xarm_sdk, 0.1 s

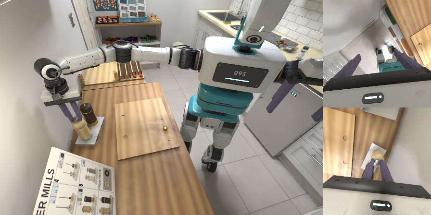R 411 -684 178, 0 0 -100, 53 -84 0, 24. L 344 141 382, 0 0 -100, 0 -100 0, 128. Base. Camera 761 -215 719, -69 -13 -71, -23 97 4
right.set_servo_cartesian([410.6, -683.6, 177.6, 179.8, 0.2, 32.3])
right.set_gripper_position(160)
left.set_servo_cartesian([344.3, 140.9, 381.5, 179.9, -0.1, 0.0])
left.set_gripper_position(850)
base.move(0.0, 0.0, 0.0)

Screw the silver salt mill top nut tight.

right.set_servo_cartesian([410.2, -685.1, 174.6, 179.8, 0.2, 9.9])
right.set_gripper_position(80)
left.set_servo_cartesian([345.1, 140.0, 381.7, 180.0, 0.0, 0.0])
